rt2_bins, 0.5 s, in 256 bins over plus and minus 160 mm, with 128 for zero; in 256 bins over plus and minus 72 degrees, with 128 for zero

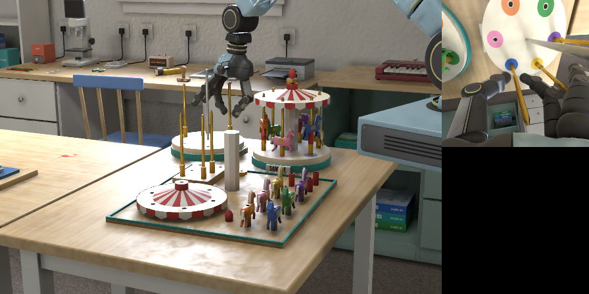R 858 -77 126, 13 4 -99, 96 25 14, 17, tips 0 -21 176, 30 109 169, 0 19 178, -30 109 169. Base. Camera -646 1410 575, 70 -67 -26, -70 -72 -1

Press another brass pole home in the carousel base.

0 128 128 94 128 127 128 224 128 128 128 128 136 121 128 128 128 128 134 124 128 128 128
